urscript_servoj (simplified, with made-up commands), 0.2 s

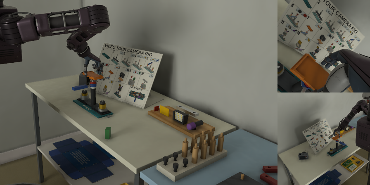R joints 103 31 -124 125 44 -69 108, 460 -61 189, 0 0 -100, 100 2 0, 61, tips 13 2 104, 20 76 106, 5 76 105, -8 33 53, -18 33 48. Torso joints 675. Base. Camera -303 -1368 636, 59 73 -34, 78 -62 3
servoj([1.8016, 0.5490, -2.1570, 2.1885, 0.7599, -1.1992, 1.8897])
rq_move(61)
set_thumb([0.013, 0.002, 0.104])
set_index([0.020, 0.076, 0.106])
set_middle([0.005, 0.076, 0.105])
set_ring([-0.008, 0.033, 0.053])
set_little([-0.018, 0.033, 0.048])
set_torso([0.675])
set_base([0.000, 0.000, 0.0000])

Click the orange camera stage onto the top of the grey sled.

servoj([1.8110, 0.5515, -2.1511, 2.1894, 0.7753, -1.1992, 1.8806])
set_ring([-0.008, 0.032, 0.054])
set_little([-0.017, 0.033, 0.049])
set_base([0.000, 0.000, 0.0002])
